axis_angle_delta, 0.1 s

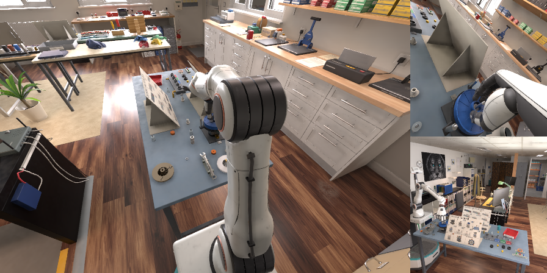R 663 -191 130, 0 -1 -100, 51 -86 1, 26, tips 21 42 176, 34 87 177, 8 91 177, -15 61 79, -31 60 72. Base. Head -22 45. Camera 17 125 689, 66 -27 -71, -37 -93 0

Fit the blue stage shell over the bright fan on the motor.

position: 0.0 -0.1 -0.2; rotation: -0.30 -0.94 0.15 0.1; gripper: 0.0; thumb: 0.2 1.5 -0.4; index: -0.1 -0.7 -0.2; middle: 0.0 -0.7 -0.3; ring: 0.0 0.1 0.0; little: 0.1 0.0 0.0
base: 0.0 0.0 0.0
